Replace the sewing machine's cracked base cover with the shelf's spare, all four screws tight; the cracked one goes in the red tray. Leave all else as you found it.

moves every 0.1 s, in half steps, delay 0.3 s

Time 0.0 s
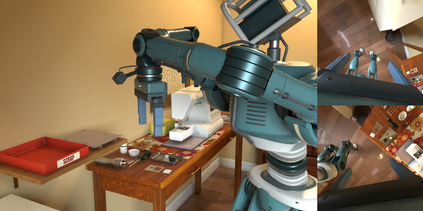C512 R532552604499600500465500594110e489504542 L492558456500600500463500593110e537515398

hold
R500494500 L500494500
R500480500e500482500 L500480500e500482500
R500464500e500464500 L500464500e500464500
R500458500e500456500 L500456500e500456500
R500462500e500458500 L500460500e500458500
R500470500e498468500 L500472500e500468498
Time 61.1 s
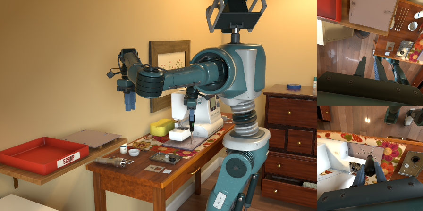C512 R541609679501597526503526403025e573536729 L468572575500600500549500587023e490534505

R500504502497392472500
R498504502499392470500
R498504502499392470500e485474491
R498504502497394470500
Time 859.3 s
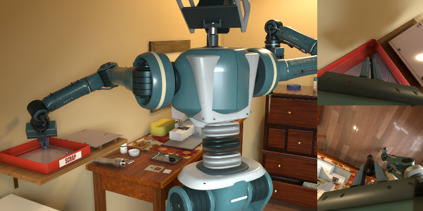C512 R623545613500600500522500402025e668524564 L379607569485581556597500526006e450534569

L501484494
L502468496
L500456502e506472503
L503454514500496500500e515464507
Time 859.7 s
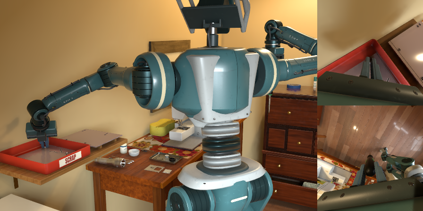C512 R623545613500600500522500402025e668524564 L379606569485581556597500526006e450534569

L508458525498492498500
L520472544494484497500
L530486562489474493500
L537498571489468491500
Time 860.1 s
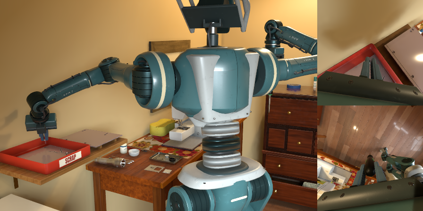C512 R623545613500600500522500402025e668524564 L379598570485581556596500527006e451529570

L537500575489468493500
L537500575487468493500
L537500575487468491500e561498512
L537502575489468491500e551492507
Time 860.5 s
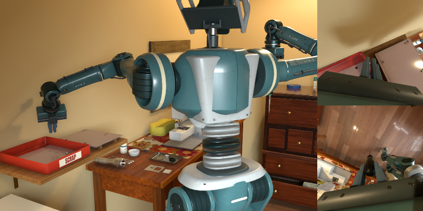C512 R623545613500600500522500402025e668525564 L386594584479586546589497546006e470525577

L537502575489468491500e532462499
L539502575489468491500e516450495
L537498577491468493500e508466495
L534504569489468493500e504490498
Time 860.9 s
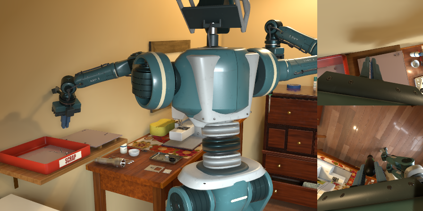C512 R623545613500600500522500402025e668524563 L394595600475591532575498566006e480522578

L530510560489472493500e498516502
L520520538495482494500e492524505
L509530515e494518503
L502524504
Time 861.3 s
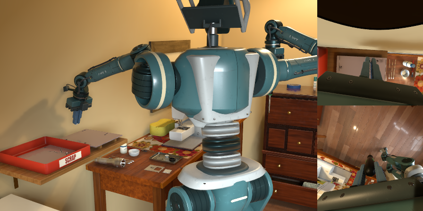C512 R623545613500600500522500402025e668524564 L402595616474595518558500582006e481519578

L500514502
hold
hold
hold
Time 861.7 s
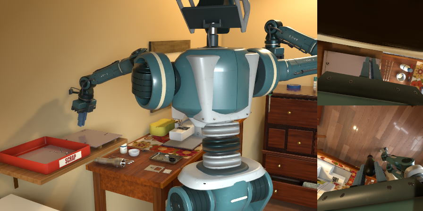C512 R623545613500600500522500402025e668524564 L404600620475595516553500585006e480522578

L508506497493500493500
L514510497491500487500
L508510497493500489500
L500506500
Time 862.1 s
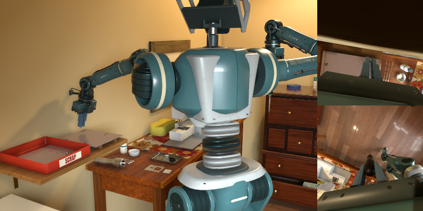C512 R623545613500600500522500402025e668524564 L404601620475596516553500585006e480523578

hold
L498502500
hold
hold
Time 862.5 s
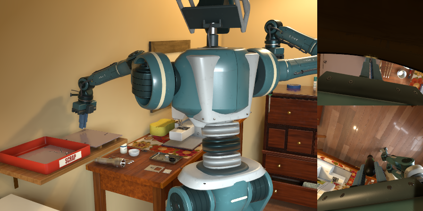C512 R623545613500600500522500402025e668524564 L405602620482598511553500585006e477524578

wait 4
L498502502
hold
hold
hold
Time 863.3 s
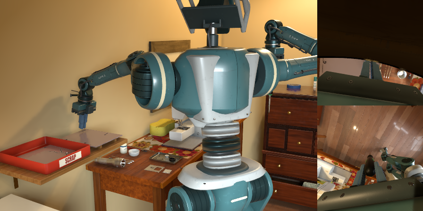C512 R623545613500600500522500402025e668524564 L405603620482598512553500585006e477525578

hold
L498502500
hold
hold
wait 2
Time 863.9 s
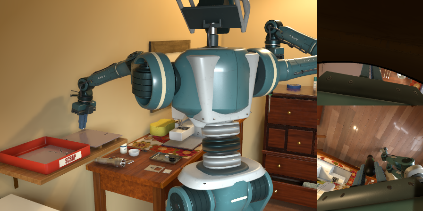C512 R623545613500600500522500402025e668524564 L405603620482598512553500585006e476525578

L500502500
hold
hold
hold
L498500500
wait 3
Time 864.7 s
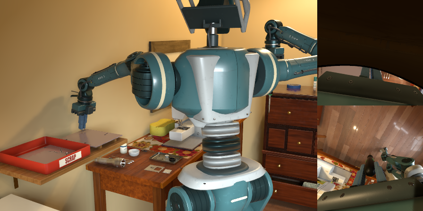C512 R623545613500600500522500402025e668524564 L405603620482598512553500585006e476525578

L500502500
hold
hold
hold
L498500502
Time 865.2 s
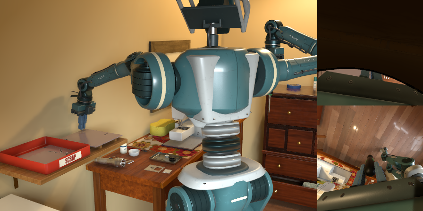C512 R623545613500600500522500402025e668524564 L404604620482598512553500585006e476525578

L498502502
hold
hold
hold
L498502500
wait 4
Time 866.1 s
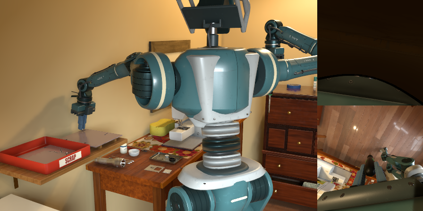C512 R623545613500600500522500402025e668524564 L404604620482598512553500585006e475526578

hold
hold
L500500500
L500498500
hold
L500498500
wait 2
L506498495
L511498491
hold
L500502498
hold
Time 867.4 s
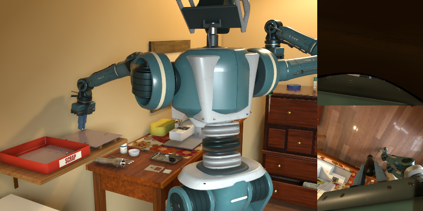C512 R623545613500600500522500402025e668524564 L405603620482598512553500585006e477525578

hold
hold
hold
L502502500
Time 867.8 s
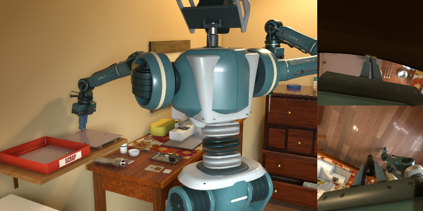C512 R623545613500600500522500402025e668524564 L405604619482598512553500585006e477525578

L502504500
hold
L500502500
hold
hold
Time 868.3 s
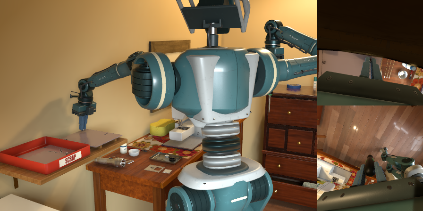C512 R623545613500600500522500402025e668524564 L405604619482598511553500585006e477525578

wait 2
L498502500
hold
L500502502
L500500502
L500500500
hold
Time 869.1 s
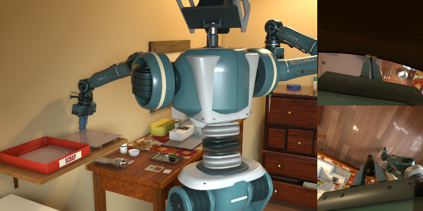C512 R623545613500600500522500402025e668524564 L405605619482598511553500585006e477526578

L500500502
L498500502
L498500498
hold
L500500500
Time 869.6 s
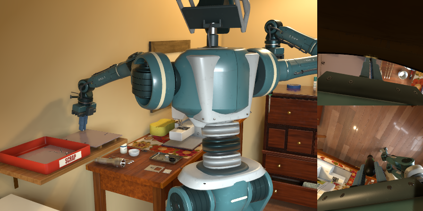C512 R623545613500600500522500402025e668524564 L405605619482598512553500585006e477526578

hold
hold
hold
hold
L500502500498500496500
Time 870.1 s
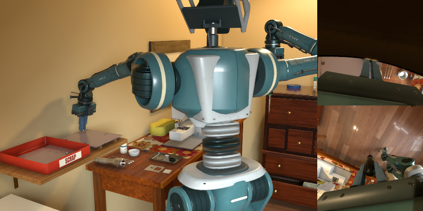C512 R623545613500600500522500402025e668524564 L405605619482598512553500585006e477526578

hold
L500502502498500496500
L500500502497500494500
L500500498495500494500
L500500498498500496500
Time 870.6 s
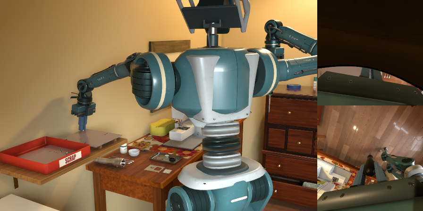C512 R623545613500600500522500402025e668524564 L405605619484598510553500585006e475526578

L500502500498500496500
hold
hold
hold
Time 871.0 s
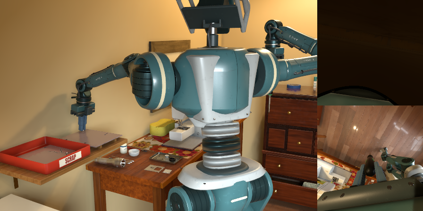C512 R623545613500600500522500402025e668524564 L405605619487599508553500585006e473527578

hold
L500502500
hold
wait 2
L500500500500500500510
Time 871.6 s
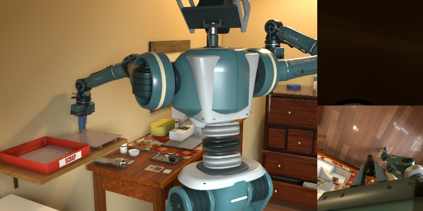C512 R623545613500600500522500402025e668524564 L405605619488599508553500585006e472527577

L500500500500500500506
hold
hold
L500498500
L500494500
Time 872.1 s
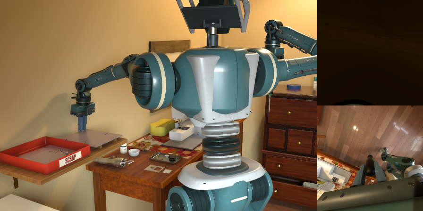C512 R623545613500600500522500402025e668524564 L405605619488599508553500585012e472527578

L500488500500500500504
L500484500
L500486500
hold
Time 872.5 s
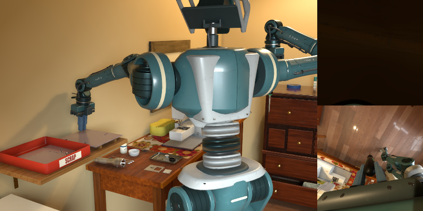C512 R623545613500600500522500402025e668524564 L405605619488599508553500585012e472527577

hold
hold
hold
hold
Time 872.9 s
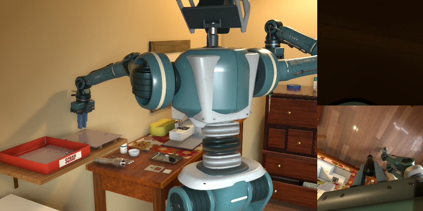C512 R623545613500600500522500402025e668524564 L405602619488599507553500585016e473526578

L500476496e500482500
L499456488500498500500e508464497
L501460466500486498500
L501480442500474496500
L499492424500468498500
L500498416500466498500
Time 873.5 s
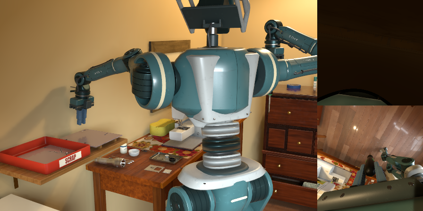C512 R623545613500600500522500402025e668524564 L405596616488599507550500587016e475520577

L500500414500466496500
L498500414498466496500e504478496
L498502414498466496500
L500500414500464496500
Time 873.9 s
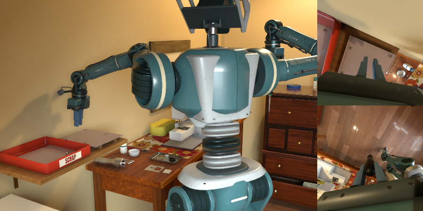C512 R623545613500600500522500402025e668524564 L405595598489599505526498596016e480516577

L500500412498466498500
L500500414498466498503
L500500414500466496500e488488495
L500500414500466496500e477484492
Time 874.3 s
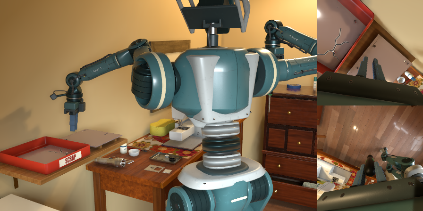C512 R623545613500600500522500402025e668524564 L405595579490600501500499600016e480512576

L502502415498466496500
L501504420498466496500
L501514440500474498500
L501526462500486500500
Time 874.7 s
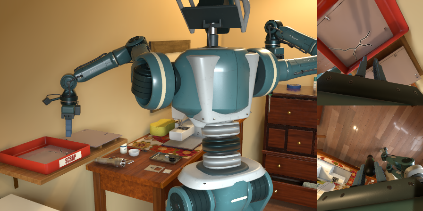C512 R623545613500600500522500402025e668524564 L405595563493600499478499598019e477510575

L500536480500494500500
L499538494
L500526500
L500514500
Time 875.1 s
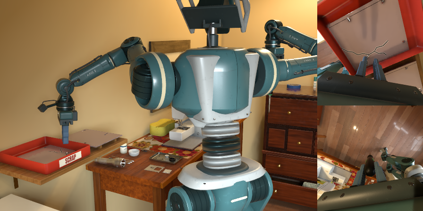C512 R623545613500600500522500402025e668524564 L405599551494600498462499593019e473511575

L500506500
hold
hold
L500510498e494500499
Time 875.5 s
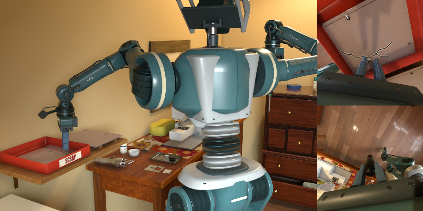C512 R623545613500600500522500402025e668524564 L405604551494600498462499592019e471514575

L498518496e490504499
L498516498e492504499
L500510500
hold
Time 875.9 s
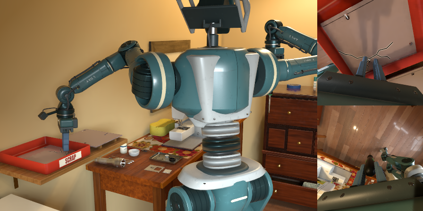C512 R623545613500600500522500402025e668524564 L405606551494600498462499592019e470515575

hold
hold
hold
L500502500
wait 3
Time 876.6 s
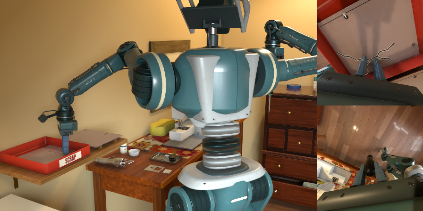C512 R623545613500600500522500402025e668524564 L405607551494600498462499592019e469515575

hold
L500502500
hold
hold
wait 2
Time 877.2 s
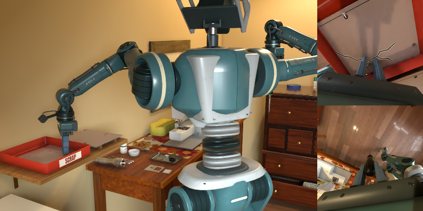C512 R623545613500600500522500402025e668524564 L405608551494600498462499592019e469515575

L500502498
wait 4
L500502502
hold
hold
hold
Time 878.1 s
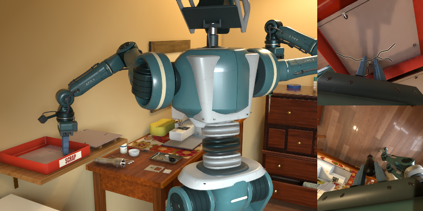C512 R623545613500600500522500402025e668524564 L405608550494600498462499592019e469516575

hold
L500502500
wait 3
L500502498
hold
hold
L500504500
